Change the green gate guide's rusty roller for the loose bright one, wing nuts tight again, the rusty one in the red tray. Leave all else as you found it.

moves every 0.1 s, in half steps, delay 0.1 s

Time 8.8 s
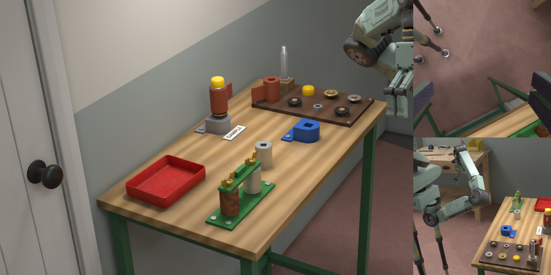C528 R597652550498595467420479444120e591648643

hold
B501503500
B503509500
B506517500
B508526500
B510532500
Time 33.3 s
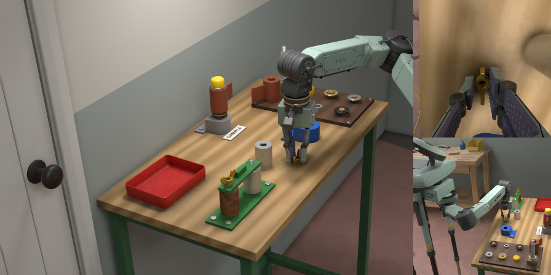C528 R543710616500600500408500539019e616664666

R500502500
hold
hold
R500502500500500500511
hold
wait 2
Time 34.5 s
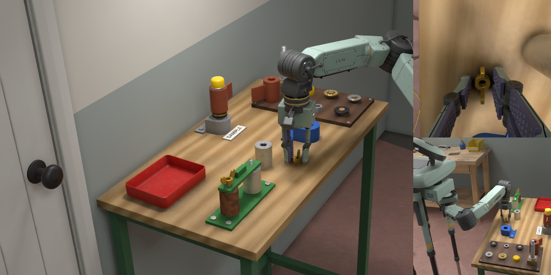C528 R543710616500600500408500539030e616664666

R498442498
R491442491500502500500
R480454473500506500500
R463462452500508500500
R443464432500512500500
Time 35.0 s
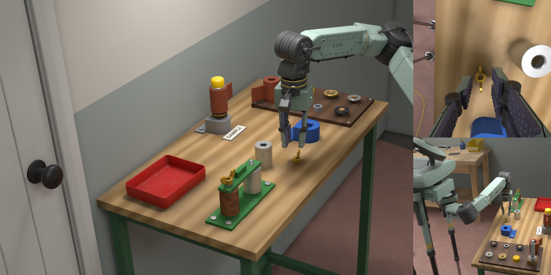C528 R540696612500600500409500542027e613657663

R430464414500516500500
R428464409500516500500
R428466407500516500500e405470434
R426470407500516502500e397496433
R424474405500516502500e401498424
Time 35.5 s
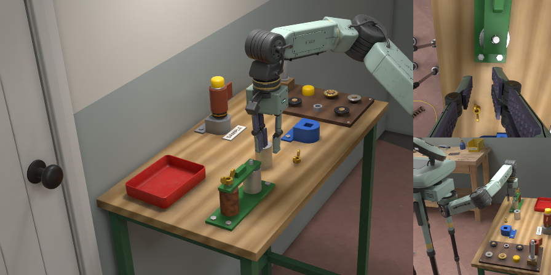C528 R521686588501600500416501554027e589646649

R424478407500516502500
R430480410500516502500
R434484416500516502500
R445490433498512502500
R461496454498508502500
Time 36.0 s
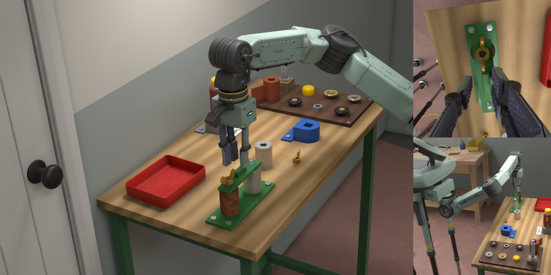C528 R502681564501600500425501566027e566643626

R478500477500506502500
R491500493500502502500
hold
hold
hold
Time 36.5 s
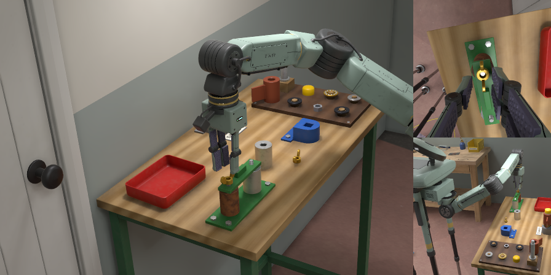C528 R498680560500600500427500568027e562643618

hold
R500512500500490500500
R498526500500482500500
R498534502
R500532502
R500522500
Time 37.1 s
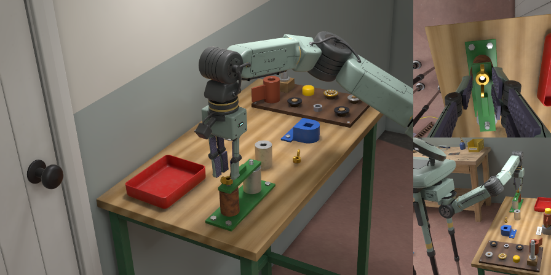C528 R497685560500600500422500562027e561646620

R500512500500500500473
hold
R500500500
hold
hold
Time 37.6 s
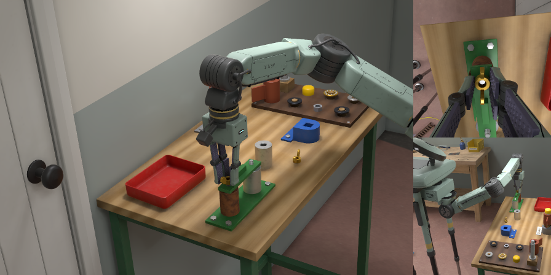C528 R498688560500600500422500562020e561647621

hold
R500500500500494500500
R500498500500466500500
R500498500500434500500
R500498500500420500500
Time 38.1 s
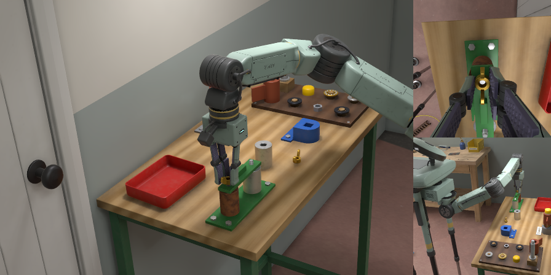C528 R498688560500600500416500554019e561648621

R500498500500424500500
R500496500500454500500
R500494500500482500500
R500494500
hold
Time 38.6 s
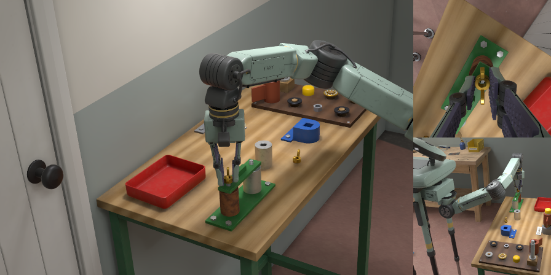C528 R498687560500600500400500505019e559651621

hold
hold
R502486502
R506472506
R519468521
R535472538
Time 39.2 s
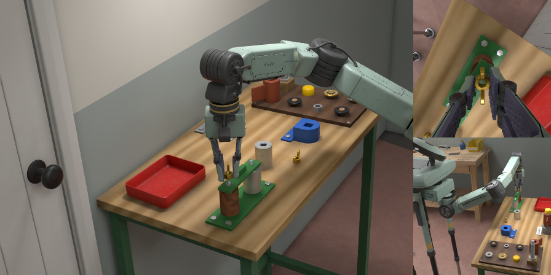C528 R498684560500600500400500505019e560649621

R554480557
R567492568
R571508573
R571526573
R571548573
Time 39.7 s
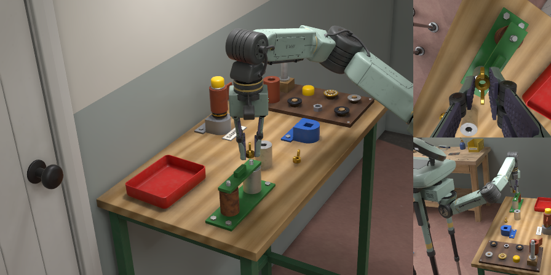C528 R513681575499600500400499505019e573648637

R571566575
R567578570
R560584562
R545580545
R528568528e540526527
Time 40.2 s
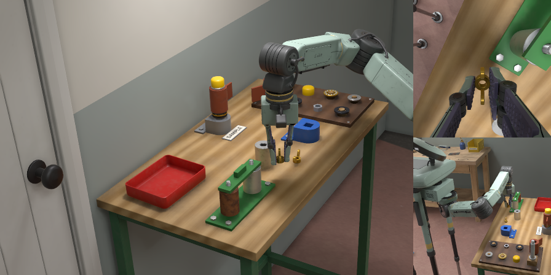C528 R531698594499600500400499505019e593660657

R513548513e527498510
R504528504e516488503
R500516500e504496500
R498510500e502502502
hold
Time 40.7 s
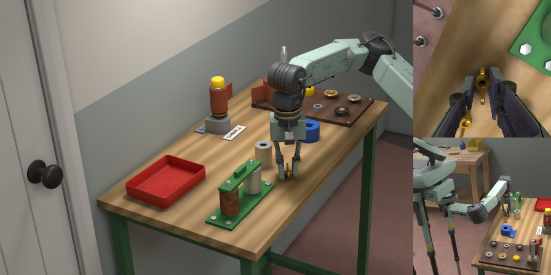C528 R535710598500600500400500505019e599662661

hold
hold
R500502500500500500511
hold
hold
hold
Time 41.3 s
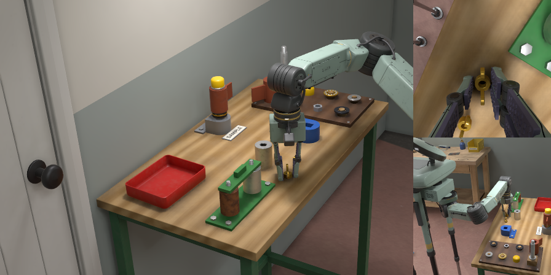C528 R535711598500600500400500505028e599662661

hold
hold
R500492500
R500476500
R500454500
R500432500
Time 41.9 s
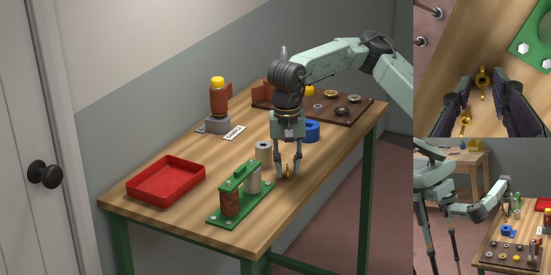C528 R535707598500600500400500505030e599661660

R496428496500502500497
R489438491500506500500
R474450476500514500500
R451456455500524500500
R430460437500534500500
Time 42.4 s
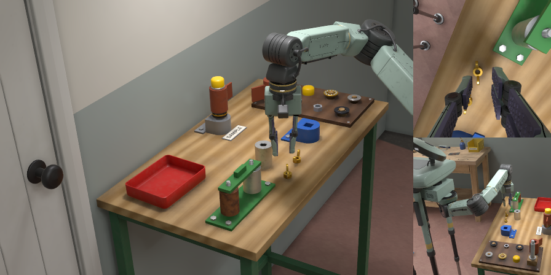C528 R531690594500600500401500513027e596652656

R419464425500540500500e415468429
R417472423500542500500e409490426
R419482425500540502500e419494425
R434490438500532502500
R455496459500522502500
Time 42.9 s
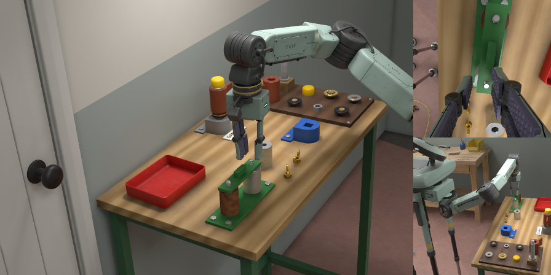C528 R509682575501600500412501547027e574645636

R474502478500514502500
R489502493
hold
hold
hold
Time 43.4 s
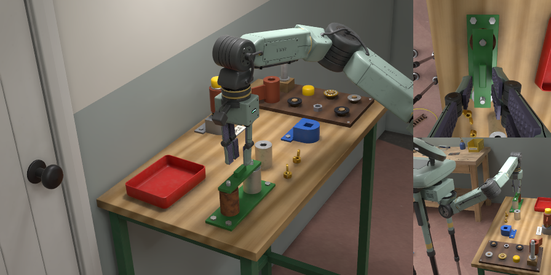C528 R505682570500600500416500555027e569644630

R498502500
R498504500
R500512500
R500522500
R500530500
R500532500
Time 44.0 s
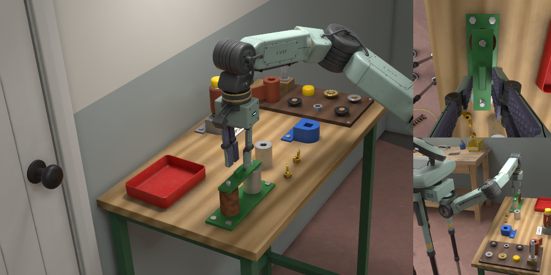C528 R505685570500600500416500554027e569645630

R500524500
R500512500
hold
hold
R500500500500500500473
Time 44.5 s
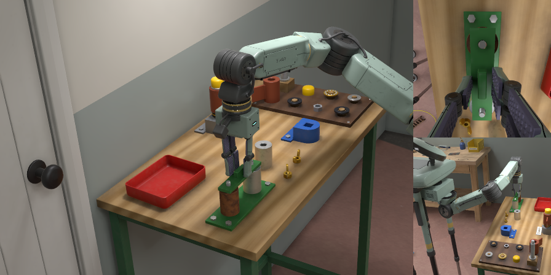C528 R505690570500600500416500554027e569647632

hold
hold
hold
hold
hold
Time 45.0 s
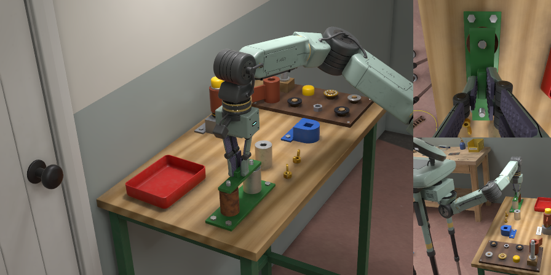C528 R505690570500600500416500554012e569647632

hold
R500494500
R500490500
R500480500
R500474500
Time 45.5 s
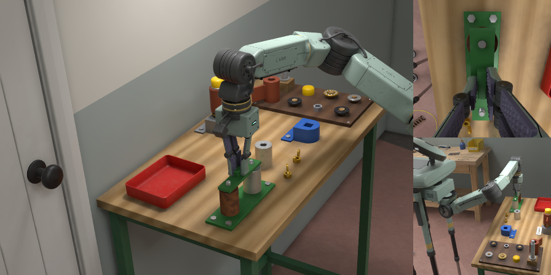C528 R505689571500600500416500554012e569647632

R500472500
R500476500
R500486500
R500494500
hold
